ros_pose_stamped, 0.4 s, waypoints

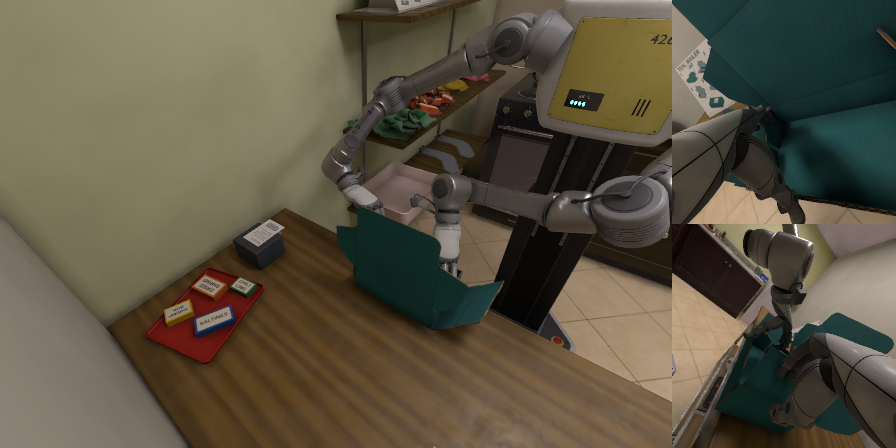R 478 -388 980, 19 31 -93, 17 92 35, 42, tips 14 21 134, 25 77 134, 6 81 135, -11 82 131. L 465 -192 925, -5 -3 -100, -86 -51 6, 104, tips 9 9 132, 25 -142 112, 7 -142 111, -11 -143 108. Base. Camera 1059 24 1599, -56 -54 -63, -65 75 -7
right_pose: {position: {x: 0.4780, y: -0.3879, z: 0.9798}, orientation: {x: 0.100, y: 0.977, z: 0.168, w: 0.080}}
right_gripper: {position: 0.0419}
right_thumb: {thumb_x: 0.0137, thumb_y: 0.0209, thumb_z: 0.1337}
right_index: {index_x: 0.0247, index_y: 0.0769, index_z: 0.1345}
right_middle: {middle_x: 0.0061, middle_y: 0.0811, middle_z: 0.1353}
right_ring: {ring_x: -0.0109, ring_y: 0.0816, ring_z: 0.1314}
left_pose: {position: {x: 0.4646, y: -0.1920, z: 0.9249}, orientation: {x: 0.869, y: -0.494, z: -0.015, w: 0.026}}
left_gripper: {position: 0.1037}
left_thumb: {thumb_x: 0.0089, thumb_y: 0.0093, thumb_z: 0.1325}
left_index: {index_x: 0.0249, index_y: -0.1422, index_z: 0.1116}
left_middle: {middle_x: 0.0067, middle_y: -0.1416, middle_z: 0.1115}
left_ring: {ring_x: -0.0115, ring_y: -0.1434, ring_z: 0.1081}
base: {forward: 0.0000, left: 0.0000, turn_left: 0.000}

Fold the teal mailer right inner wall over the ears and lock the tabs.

right_pose: {position: {x: 0.4941, y: -0.3607, z: 0.9498}, orientation: {x: 0.065, y: 0.979, z: 0.178, w: 0.070}}
right_gripper: {position: 0.0445}
right_thumb: {thumb_x: 0.0134, thumb_y: 0.0200, thumb_z: 0.1342}
right_index: {index_x: 0.0247, index_y: 0.0832, index_z: 0.1355}
right_middle: {middle_x: 0.0063, middle_y: 0.0813, middle_z: 0.1346}
right_ring: {ring_x: -0.0110, ring_y: 0.0815, ring_z: 0.1314}
left_pose: {position: {x: 0.4638, y: -0.1934, z: 0.9222}, orientation: {x: 0.869, y: -0.493, z: -0.018, w: 0.033}}
left_thumb: {thumb_x: 0.0089, thumb_y: 0.0107, thumb_z: 0.1324}
left_index: {index_x: 0.0247, index_y: -0.1420, index_z: 0.1118}
left_middle: {middle_x: 0.0062, middle_y: -0.1371, middle_z: 0.1144}
left_ring: {ring_x: -0.0114, ring_y: -0.1434, ring_z: 0.1080}
base: {forward: 0.0000, left: -0.0002, turn_left: 0.000}
